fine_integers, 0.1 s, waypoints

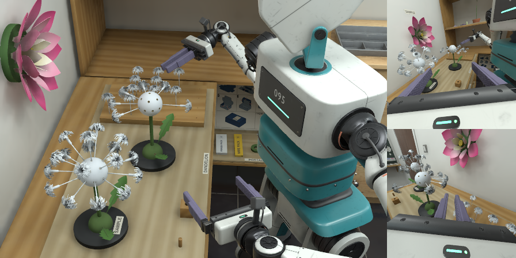R 208 -616 999, 94 23 -26, 20 -97 -13, 21. L 360 79 1064, -1 -98 -17, -100 1 0, 128. Base. Camera 781 881 1924, -33 -73 -60, -91 41 1
20786,-61647,99931,-23286,-1113,-17489,2084,36031,7892,106387,13261,-13423,11119,12800,0,0,0

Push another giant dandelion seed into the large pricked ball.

14918,-63231,93887,-24009,876,-19521,2297,36045,7926,106398,13207,-13428,11080,12800,-48,-2,4
